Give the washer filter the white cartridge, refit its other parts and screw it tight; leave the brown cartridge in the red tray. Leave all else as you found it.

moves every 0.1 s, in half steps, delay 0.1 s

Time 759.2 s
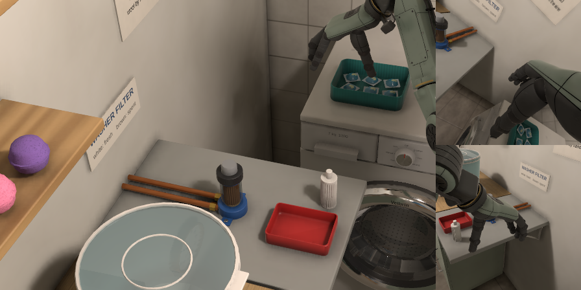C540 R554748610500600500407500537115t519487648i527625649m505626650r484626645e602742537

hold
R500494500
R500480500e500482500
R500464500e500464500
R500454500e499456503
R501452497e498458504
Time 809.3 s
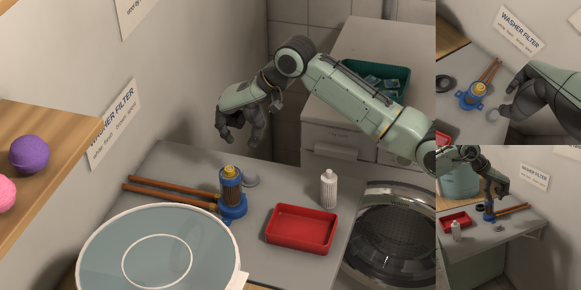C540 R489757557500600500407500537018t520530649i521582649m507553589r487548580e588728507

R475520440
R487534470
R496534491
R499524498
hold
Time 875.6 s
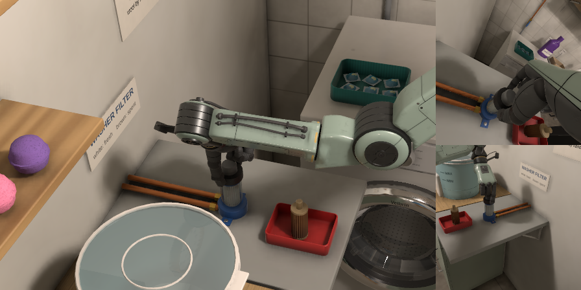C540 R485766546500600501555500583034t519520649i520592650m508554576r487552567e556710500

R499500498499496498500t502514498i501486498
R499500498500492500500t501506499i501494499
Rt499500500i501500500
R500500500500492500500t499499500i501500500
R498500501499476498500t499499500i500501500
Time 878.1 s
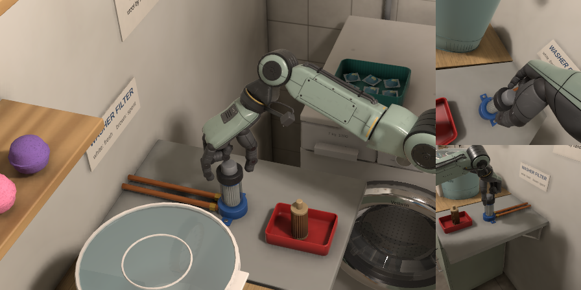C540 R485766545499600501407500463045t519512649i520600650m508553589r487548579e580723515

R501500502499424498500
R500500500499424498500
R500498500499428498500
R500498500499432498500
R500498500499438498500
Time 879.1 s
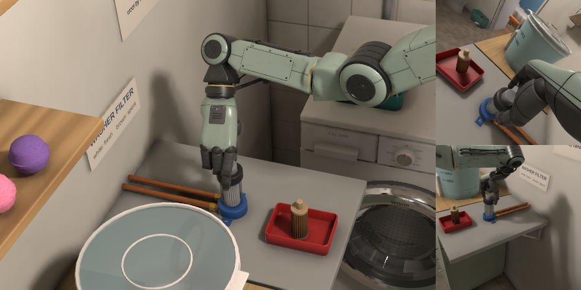C540 R484766545500600499483499402045t519512649i520600650m508553589r487549579e556698531

R500500500500504500500t500504500i500497500
R500500500500506500500t500505500i500496500
R500500500500506500500t500505500i500496500
R500500500500504500500t500504500i500495500
R500502500500504500500t500504500i500495500
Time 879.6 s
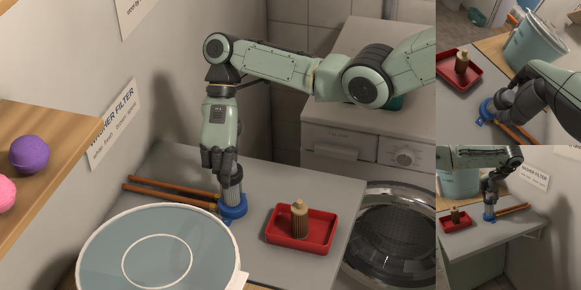C540 R484766545500600499479499402038t519517649i520596650m508553589r487548579e557699530

R500500500500506500500t500504500i500495500
R500500500500522500500t500504499i500495499
R500500500500540500500t502518497i502482497m500500497r500500498
R502500499500556500500t504531494i504470493m500500496r500500496
R502500499501566502500t504535492i504466491
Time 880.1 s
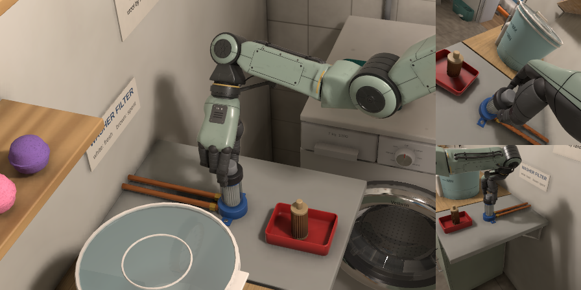C540 R484767546501600499457500410033t519520648i520592650m508553588r487549578e565709527

R502500499501572502500t504536491i504464490m500500496r500500496
R502500499500578500500t505536490i505464490m500500496r500500497
R502500499500580500500m500500496r500500497
R502500499501578502500t505536491m500500496r500501497
R501500497501574502500
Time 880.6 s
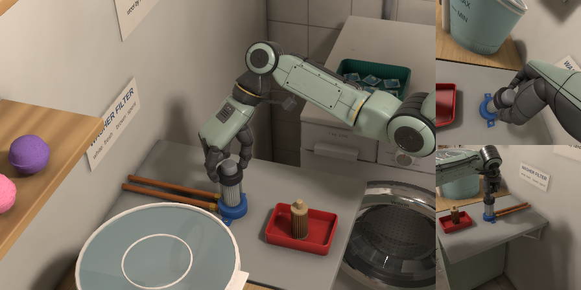C540 R485767546500600499408500460032t518521648i519591650m508553582r487549573e582724514

R501500497502570499500m500500496r500501497
R499500498502566499500
R499500498501564502500m500501497r500501497
R501500497501564502500
R499500498502564499500
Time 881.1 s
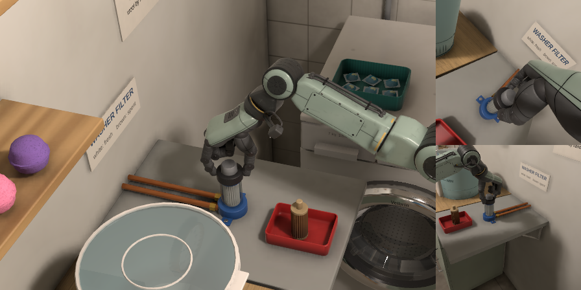C540 R485767546500600499403500524032t518521648i520591650m508553576r487550568e590729504

R499500498502564499500
R499500498502560499500
R499500498502552499500
R499500498502544499500
R499500498502538499500
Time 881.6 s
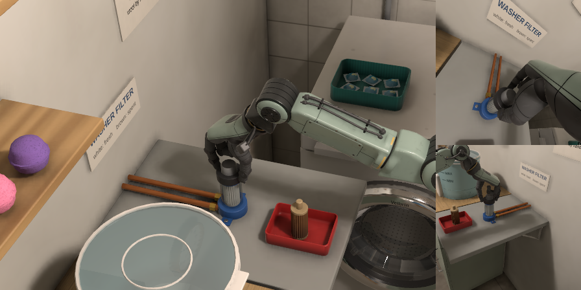C540 R485767546499600499430500571032t518521648i520591650m508554576r487551568e588729499

R499498498502536499500
R499498498502534499500
R497500499502534499500
R499498498502536499500
R499498498500536500500
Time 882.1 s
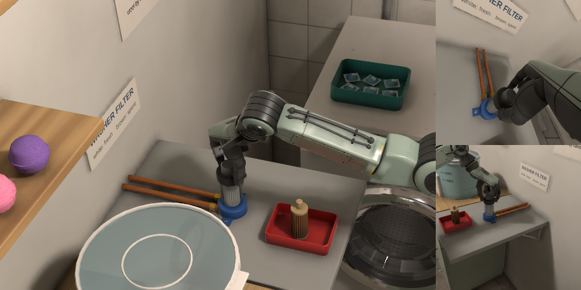C540 R485767545500600500458499591032t517521648i520591650m508554576r487551568e582727498

R497500499499534498500
R500498500501534497500t509536491r500501500
R500498500502536499500
R500500500500536500500
R500498500499536498500t512536491
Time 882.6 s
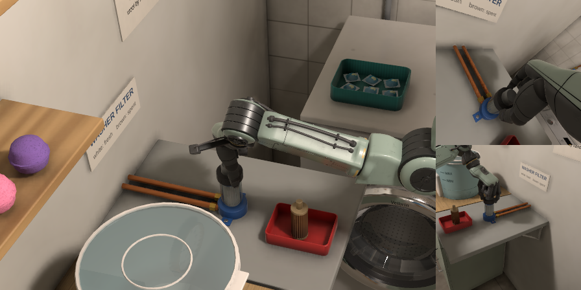C540 R484767545500600501489499599032t513521648i521591650m508554576r487551567e575724497

R502498499499538498500
R500498500500538500500t516536491
R502498499500532500500
R502498499499522498500t519536491
R502498499499516498500
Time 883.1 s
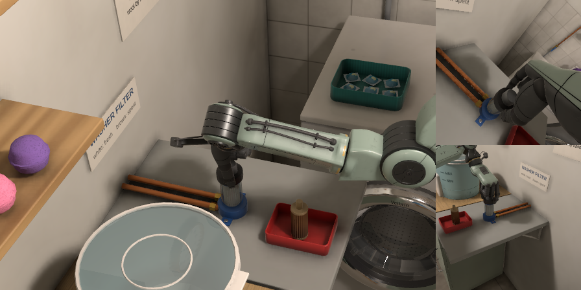C540 R484767546500600501518499598031t510522648i523591650m508554576r487552568e567719498

R500498500500516500500t521536491i501465490
R499500498500518500500
R501500497499518498500t522537490
R502498499499518498500
R500500500500500500500t523537490i502466490
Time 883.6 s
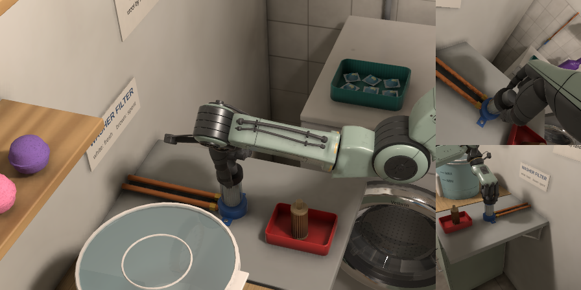C540 R484767546500600501528499596032t511521648i521591650m508554576r487552568e564717498

hold
Rt524538490i503466491
R500500500500506500500
hold
Rt517533492i503471493
